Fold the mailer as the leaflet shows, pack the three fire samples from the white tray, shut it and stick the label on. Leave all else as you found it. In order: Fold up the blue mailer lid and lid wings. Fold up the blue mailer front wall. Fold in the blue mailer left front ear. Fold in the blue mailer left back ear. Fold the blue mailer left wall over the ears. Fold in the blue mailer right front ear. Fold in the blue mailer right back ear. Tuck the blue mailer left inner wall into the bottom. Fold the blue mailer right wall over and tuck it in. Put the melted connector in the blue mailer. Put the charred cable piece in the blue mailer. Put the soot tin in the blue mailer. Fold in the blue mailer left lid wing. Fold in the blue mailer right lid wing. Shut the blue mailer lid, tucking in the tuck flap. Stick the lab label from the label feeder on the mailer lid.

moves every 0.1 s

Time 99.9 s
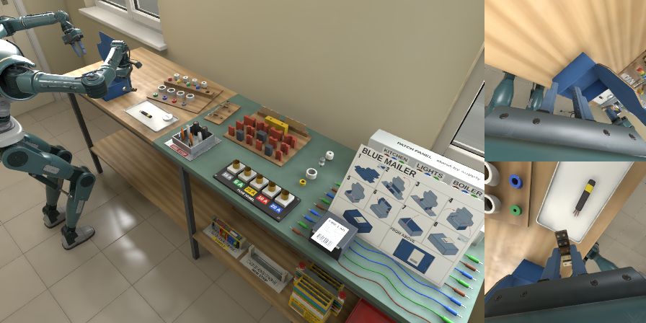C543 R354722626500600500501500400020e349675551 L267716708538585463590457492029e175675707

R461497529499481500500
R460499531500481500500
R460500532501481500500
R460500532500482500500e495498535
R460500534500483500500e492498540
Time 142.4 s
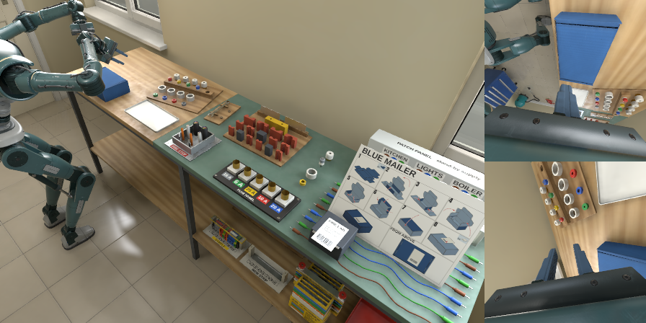C543 R353690644551567554454574452032e349669545 L292695678520586453581512557000e209668704

B499499500
B499497500
R500500499 B499495500
B499494500
B498493500
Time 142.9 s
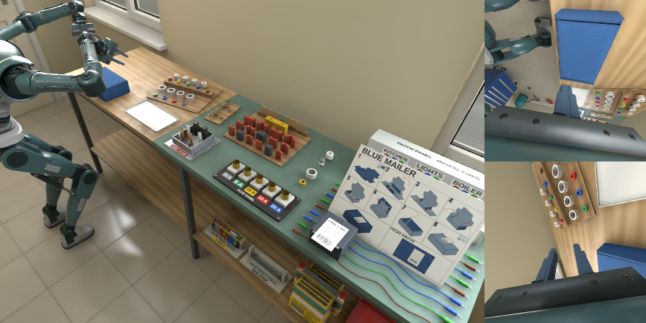C543 R354691642551567554454574452032e350669543 L294695676520586453581512557000e210668702

B498492500
B498491500
B497489500
B497488500
B497487500
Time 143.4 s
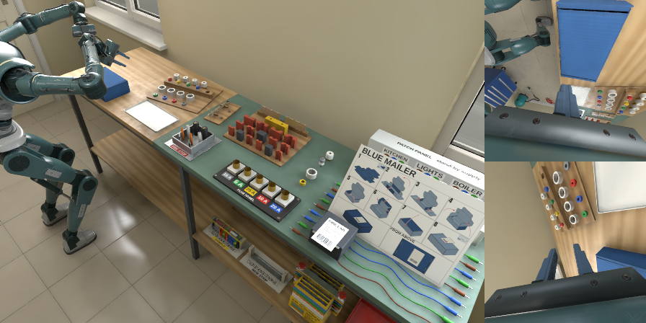C543 R357690637551567554454574452032e353669539 L297695671520586454581512557000e213668698

B497486500
B496484500
B496483500
B496482500
B495481500
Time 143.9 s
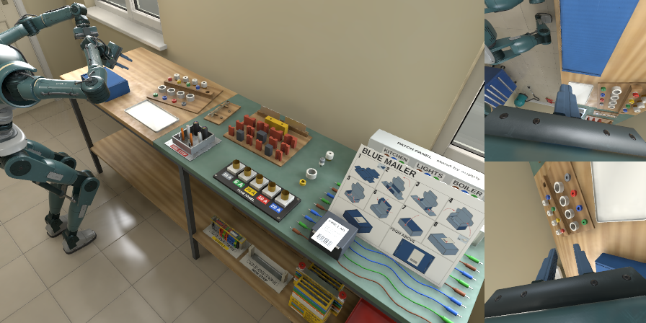C543 R362691630551567554454574452032e358669532 L302695664520586453581512557000e218668691

B495480500
B495478500
B495477500
B494476500
B494476500
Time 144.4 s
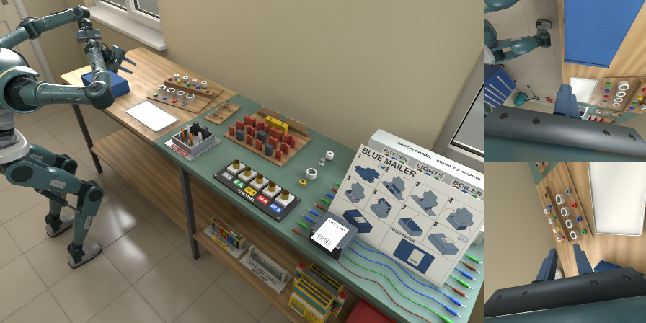C543 R369691619551567554454574452032e365669522 L309695653520586453581512557000e225668681

B494475500
B494473500
B493472500
B493471500
B493471500
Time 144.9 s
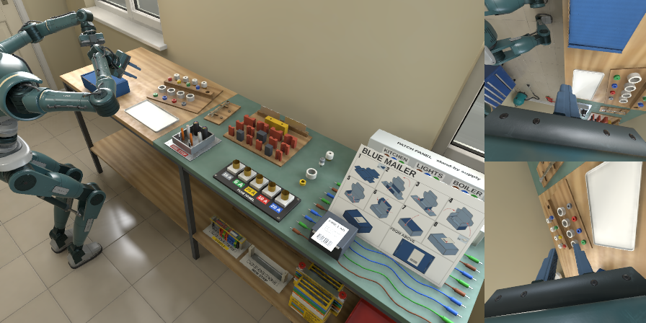C543 R378690607551567554454574452032e373669510 L318695641520586453581512557000e234668669

B493470500
B492469500
B492467500
B492467500
B492466500
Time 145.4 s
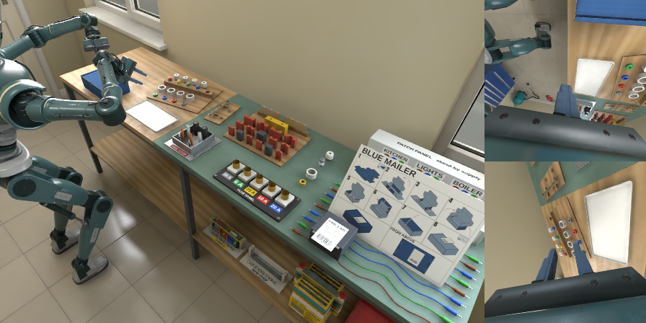C543 R388691592551567554454574452032e383669495 L328695626520586453581512557000e244668654

B492466500
B492465500
B491464500
B491463500
B491462500
